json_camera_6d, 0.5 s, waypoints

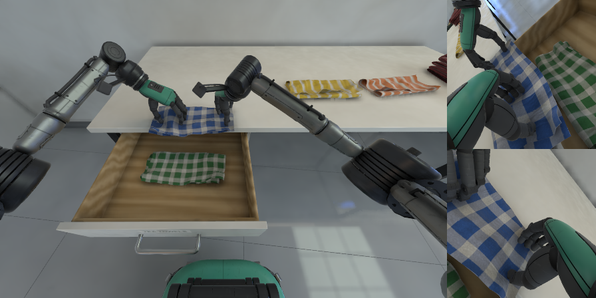R -1 -118 543, 1 61 79, -32 -75 58, 50, tips 15 14 124, 21 79 125, 4 79 125, -13 79 122, -28 82 109. L -188 -101 529, 0 62 78, -100 -4 3, 56, tips 14 -12 124, 21 -83 126, 4 -82 125, -12 -77 122, -27 -79 109. Base. Head 0 35. Camera 1152, 0 -62 -79
{"right": {"position": [-0.001, -0.118, 0.543], "rotation": [-0.946, 0.260, -0.194, -0.325, -0.746, 0.581], "gripper": 0.050, "thumb": [0.015, 0.014, 0.124], "index": [0.021, 0.079, 0.125], "middle": [0.004, 0.079, 0.125], "ring": [-0.013, 0.079, 0.122], "little": [-0.028, 0.082, 0.109]}, "left": {"position": [-0.188, -0.101, 0.529], "rotation": [-0.051, 0.784, -0.619, -0.999, -0.040, 0.033], "gripper": 0.056, "thumb": [0.014, -0.012, 0.124], "index": [0.021, -0.083, 0.126], "middle": [0.004, -0.082, 0.125], "ring": [-0.012, -0.077, 0.122], "little": [-0.027, -0.079, 0.109]}, "base": [0.000, 0.000, 0.000], "head": [-0.001, 0.618]}

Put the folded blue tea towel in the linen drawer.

{"right": {"position": [-0.001, -0.111, 0.541], "rotation": [-0.948, 0.254, -0.189, -0.317, -0.749, 0.582], "gripper": 0.051, "thumb": [0.016, 0.013, 0.124], "index": [0.021, 0.079, 0.125], "middle": [0.005, 0.079, 0.126], "ring": [-0.013, 0.080, 0.122], "little": [-0.028, 0.082, 0.109]}, "left": {"position": [-0.187, -0.097, 0.529], "rotation": [-0.052, 0.782, -0.621, -0.999, -0.041, 0.033], "gripper": 0.055, "thumb": [0.016, -0.012, 0.125], "index": [0.021, -0.083, 0.126], "middle": [0.004, -0.082, 0.125], "ring": [-0.012, -0.078, 0.122], "little": [-0.027, -0.079, 0.109]}, "base": [0.000, 0.000, 0.000], "head": [-0.001, 0.618]}
